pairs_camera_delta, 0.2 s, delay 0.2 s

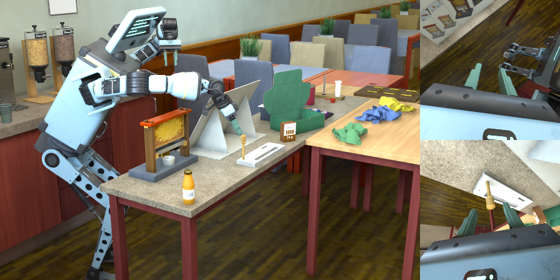R 116 -45 2221, 46 81 36, -19 -30 93, 57. L -199 -388 2697, 5 99 -12, -99 4 -10, 38. Base. Camera 791, -1 -95 -31

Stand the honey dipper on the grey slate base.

R: position x=+22 y=+35 z=+17 rotation rx=+0.0 ry=+0.2 rz=-0.5 | L: position x=+0 y=+0 z=+0 | base forward=+0 left=+0 turn_left=+0.0
